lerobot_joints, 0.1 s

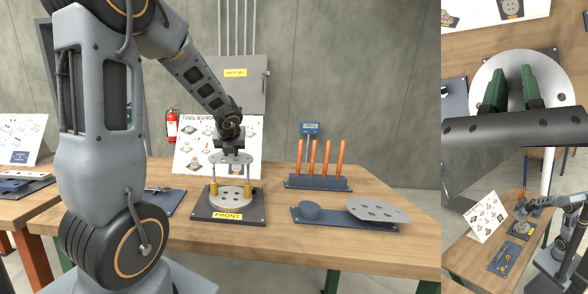R joints 1 -1 128 48 20 117, 501 37 191, 63 24 -74, 36 -93 0, 22. Torso joints 484. Base. Camera -77 -261 392, 83 49 -28, 50 -86 -1
{"j1.pos": 1.4, "j2.pos": -1.0, "j3.pos": 127.6, "j4.pos": 48.0, "j5.pos": 19.9, "j6.pos": 116.8, "grip.pos": 24, "t1.pos": 483.9, "forward.pos": 0.0, "left.pos": 0.0, "turn_left.pos": 0.0}

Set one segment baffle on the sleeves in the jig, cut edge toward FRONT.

{"j1.pos": 1.5, "j2.pos": -0.9, "j3.pos": 128.8, "j4.pos": 52.6, "j5.pos": 18.6, "j6.pos": 112.0, "grip.pos": 1, "t1.pos": 484.1, "forward.pos": 0.1, "left.pos": 0.0, "turn_left.pos": 0.0}
